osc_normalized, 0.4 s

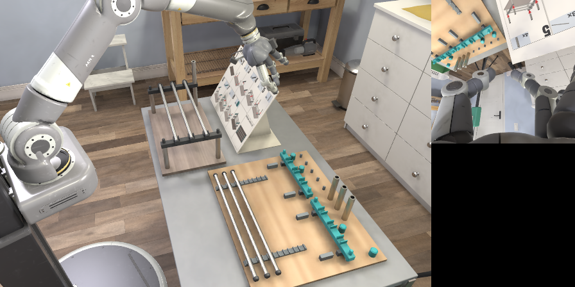R 813 -91 307, 32 -38 -87, 79 61 2, 28, tips 0 -27 176, 30 124 157, 0 25 178, -30 122 159. Base. Camera 49 -799 900, 45 62 -64, 81 -59 -1

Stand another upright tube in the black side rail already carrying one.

[0.029, -0.583, -0.176, -0.008, 0.010, -0.071, 0.63, 0.000, 0.000, 0.000, 0.000, 0.000, 0.000, 0.000, 0.000, 0.000, 0.000, 0.000, 0.000, 0.000, 0.000, 0.000]
